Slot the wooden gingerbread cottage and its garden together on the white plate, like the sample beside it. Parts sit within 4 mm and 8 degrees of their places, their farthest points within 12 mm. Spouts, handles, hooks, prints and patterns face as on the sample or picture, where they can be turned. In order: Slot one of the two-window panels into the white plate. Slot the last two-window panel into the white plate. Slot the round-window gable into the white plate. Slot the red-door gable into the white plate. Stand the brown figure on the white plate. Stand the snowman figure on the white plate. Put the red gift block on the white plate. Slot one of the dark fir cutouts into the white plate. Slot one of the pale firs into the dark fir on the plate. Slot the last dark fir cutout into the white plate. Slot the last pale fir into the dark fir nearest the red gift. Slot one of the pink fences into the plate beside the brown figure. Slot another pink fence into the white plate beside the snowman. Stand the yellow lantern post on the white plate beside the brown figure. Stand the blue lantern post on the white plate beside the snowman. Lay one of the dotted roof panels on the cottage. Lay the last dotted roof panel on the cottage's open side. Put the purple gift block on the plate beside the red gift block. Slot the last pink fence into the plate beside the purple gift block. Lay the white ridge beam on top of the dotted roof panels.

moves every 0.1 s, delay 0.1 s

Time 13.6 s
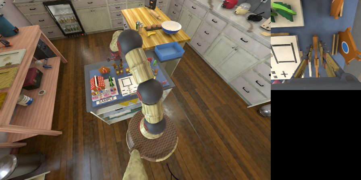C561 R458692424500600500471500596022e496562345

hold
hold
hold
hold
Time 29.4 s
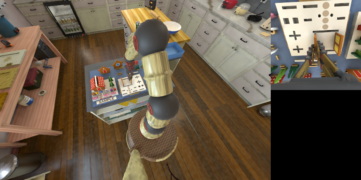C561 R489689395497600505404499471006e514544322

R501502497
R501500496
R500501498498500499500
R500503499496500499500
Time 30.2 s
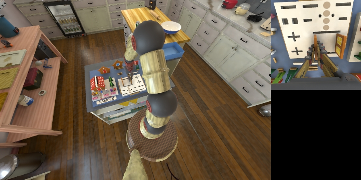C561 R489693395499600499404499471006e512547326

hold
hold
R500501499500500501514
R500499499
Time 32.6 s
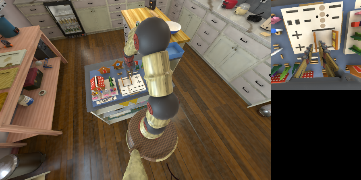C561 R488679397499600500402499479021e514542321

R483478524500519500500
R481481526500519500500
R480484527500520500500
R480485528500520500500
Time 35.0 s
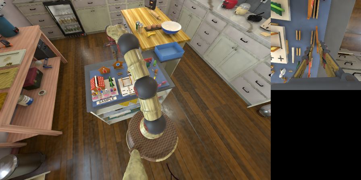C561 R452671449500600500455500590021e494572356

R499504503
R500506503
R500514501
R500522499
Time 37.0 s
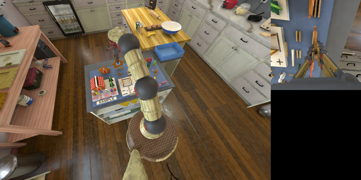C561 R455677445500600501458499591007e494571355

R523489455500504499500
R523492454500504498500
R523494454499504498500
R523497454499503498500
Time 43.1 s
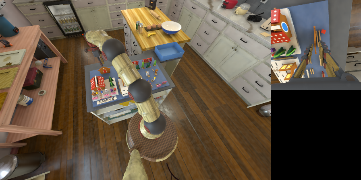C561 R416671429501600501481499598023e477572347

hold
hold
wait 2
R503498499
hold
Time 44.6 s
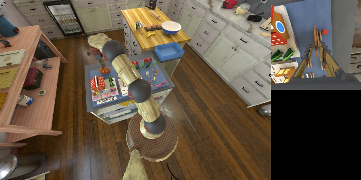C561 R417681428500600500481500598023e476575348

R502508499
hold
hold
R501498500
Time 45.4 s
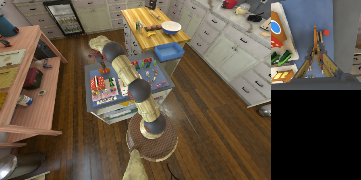C561 R417686428500600500481500598007e476577349

R503477498
R508463495500499500500
R515457490
R524457484500498500500
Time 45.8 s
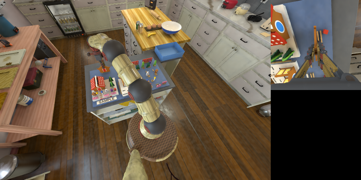C561 R418679427500600500481500598007e478573346

R532461478500498499500
R538467474
R541472472499499499500
R543479470499498498500
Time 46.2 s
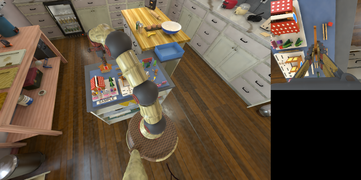C561 R429663419500600501479499598007e487558337

R544482470
R544485469499498498500
R545487469
R546491468500498499500
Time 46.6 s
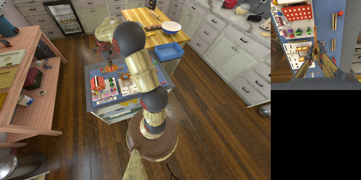C561 R447655407502600501476499597007e499545324

R546494468500498499500
R546497468500498498500
R546501468499498498500
R544507469499498498500
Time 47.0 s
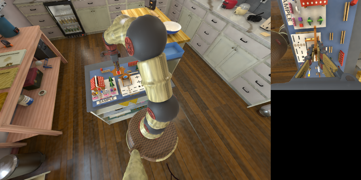C561 R465653393502600502474499596007e510537310

R542515471
R530526480500498499500
R518536488
R507541496
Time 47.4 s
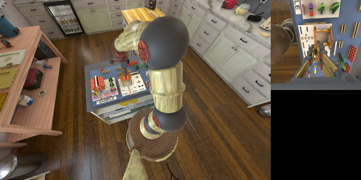C560 R480659382503600502471499596007e517534301

R502540499
R501532499
R502522498500500500500
R502509498
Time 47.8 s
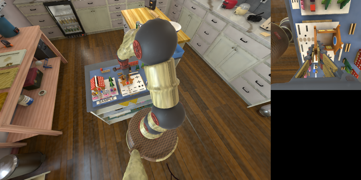C561 R482676381504600501470500596007e514538308

R501502499
hold
hold
hold
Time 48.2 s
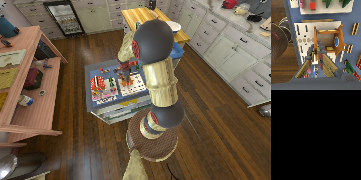C560 R482679381504600501470500596007e513539310

hold
R500498499
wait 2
R500498500
hold
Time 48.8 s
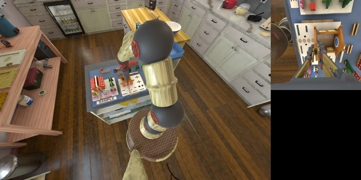C560 R482679381504600501470500596007e513539310

hold
R501501500
R501503501
R501504501
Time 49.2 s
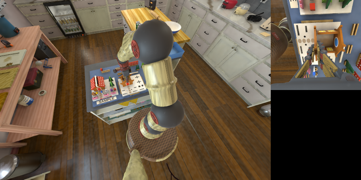C560 R482680381504600501470501596007e513539310

R500504500500501500500
R499502499
R499500498500500500500
R500501499500500501500
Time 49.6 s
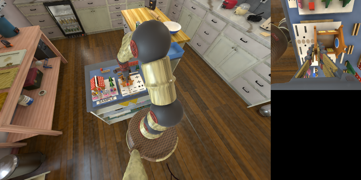C561 R482682381505600501471501596007e512540311

R501503500499500503500
R503505500499500503500
R503507500499500503500
R502508499
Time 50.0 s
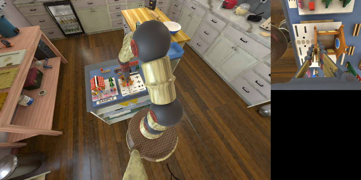C560 R482683381502600499471501596007e512541313

R501507499
R501505499
hold
hold
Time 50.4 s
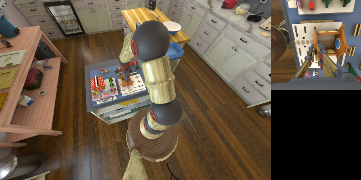C560 R482684382501600499471501596007e512541315

R501502499500500500513
R501499499
hold
hold
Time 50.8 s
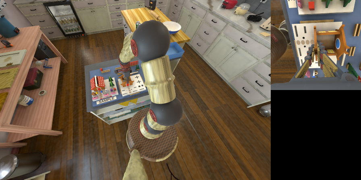C560 R482684382501600499471501596007e512541314

hold
R501498499
hold
hold
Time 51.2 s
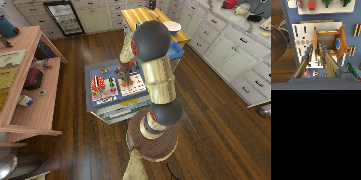C561 R482684381501600499471501596020e512541314

hold
R501489499
R501478499
R501467499
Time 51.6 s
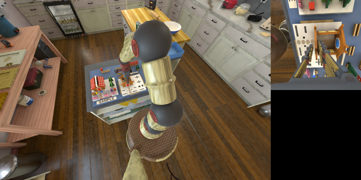C561 R483682381501600499471501596020e513541312

R503463500
R513468507500501500500
R525477515500502500503
R536486522500502500500
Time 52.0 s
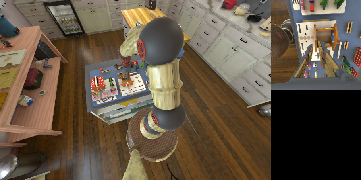C560 R486669384501600500472500596020e517536306

R543491526500502500500
R547495527500502500500
R548496528500502499500
R548498527500502499500
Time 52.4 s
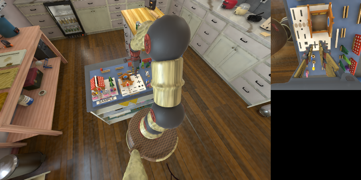C561 R503665394499600499475500597023e521537309

R547500527501502499500
R547502527501502499500
R546503528501502499500
R546505528501502499500
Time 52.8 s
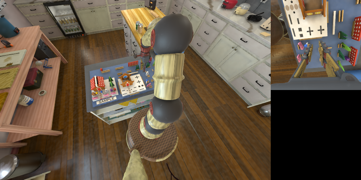C561 R523666405499600499478501598023e526539317

R546506527501502499500
R546508526501502499500
R545510526501502499500
R544513526501503499500
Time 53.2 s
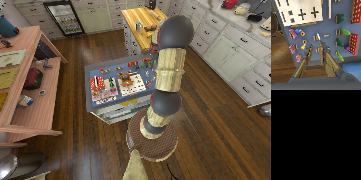C561 R543670417499600499481500598023e533544327

R542516525
R535520521501502499500
R526523515501502499500
R515521508
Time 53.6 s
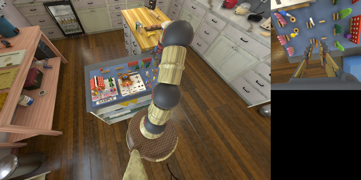C561 R559677426499600499485501599023e541551337

R505517502
R500509499
hold
hold
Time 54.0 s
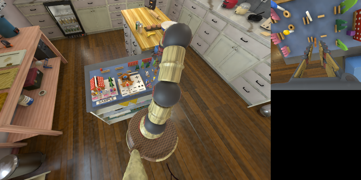C561 R561684428500600500485500599023e543556342

hold
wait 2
R499498498
hold
hold
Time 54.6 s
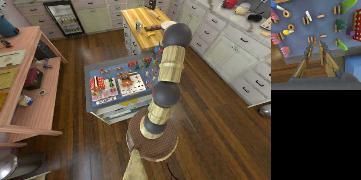C561 R561684428500600500485500599023e543556342

hold
R500502498
R500508497
R500514497
R500517498
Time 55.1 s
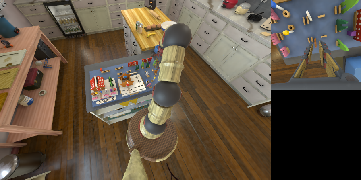C561 R561686427500600500485500599023e543556343

R500517499
R500516498500500500477
R500511499
R499506498
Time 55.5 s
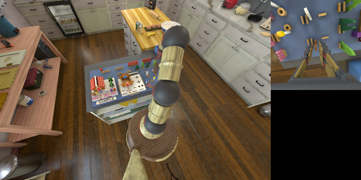C561 R561693427500600500485500599023e544559346

hold
R500499498
hold
hold
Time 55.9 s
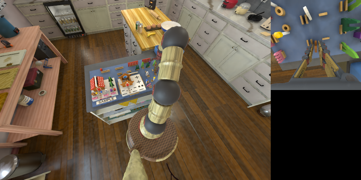C561 R561695427500600500485500599016e544560346

hold
hold
R499489499
R498478498
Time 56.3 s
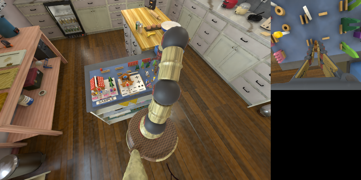C561 R561695427500600500485500599007e544560346

R492466493501500499500
R483461486500499499500
R472463479500498498500
R465469474500498498500
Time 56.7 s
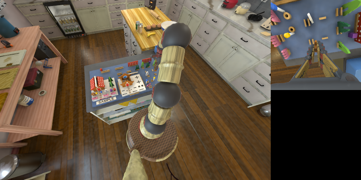C561 R558684425501600501485499599007e541554339

R461476471500498498500
R459479470499498499500
R458483469499498499500
R457486469
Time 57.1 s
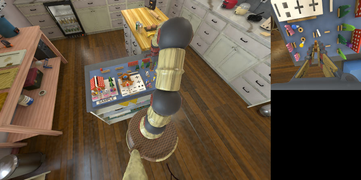C561 R542673414504600502481499598007e533544327

R457488469500499499500
R456489468500498499500
R456491468
R456493468499498500500
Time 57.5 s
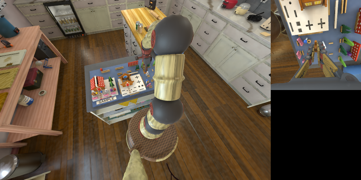C561 R524668402507600502479499598007e526539315

R456495468499498499500
R455496468
R455497467500498499500
R456499467
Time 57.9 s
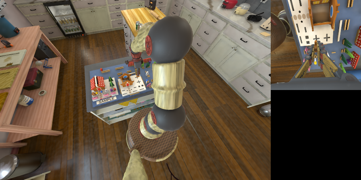C561 R506666390509600503477500597007e521536305

R456501468500498500500
R456503469499498499500
R456506469500498499500
R458511470500498499500
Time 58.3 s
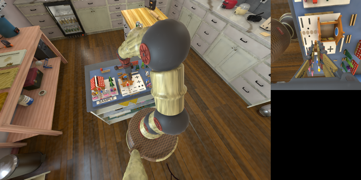C560 R487667377511599504474499597007e517535300

R465519474500498500500
R474527480499498500500
R486534489499499500500
R496535497
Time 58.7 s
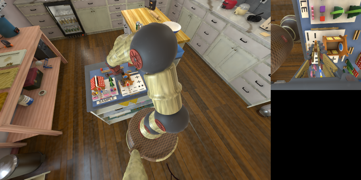C560 R472674367513599504471500596007e511537301

R501531500
R502521500
R502510500
hold
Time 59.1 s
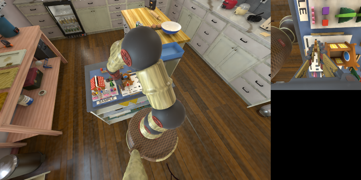C561 R471687366513599504471501596007e505541307

R501499499
hold
R501499500
hold
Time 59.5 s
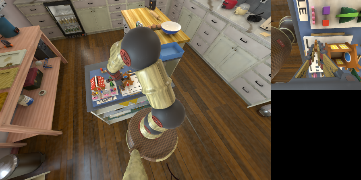C560 R471688366513599504471500596007e505542307

R502499501
R503499501
hold
hold
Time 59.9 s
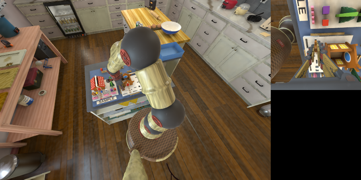C560 R471688366513599504471500596007e505542308

hold
R501501500
R501503500
R501505500
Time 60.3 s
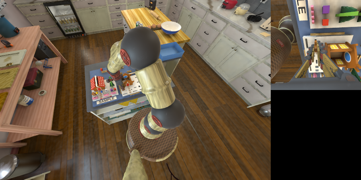C560 R471689367513599504471500596007e505542308

R501504499
R500502499
R499502499500500501500
R501501500499500505500
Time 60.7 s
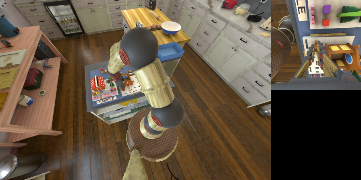C560 R471691366513599504471500596007e504543309

R504502501498500509500
R505505501497500510500
R505507501498500507500
R503507501499500504500
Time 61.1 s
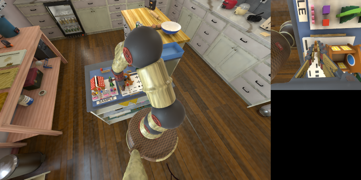C560 R472692367502600501471500596007e506543310

R502507500
hold
hold
R502502500500500500511
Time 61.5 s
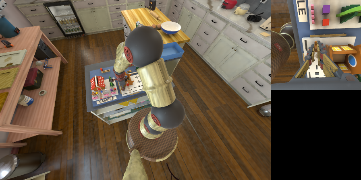C560 R472693367500600500471500596007e507543311

R502500500
R502499500
hold
hold
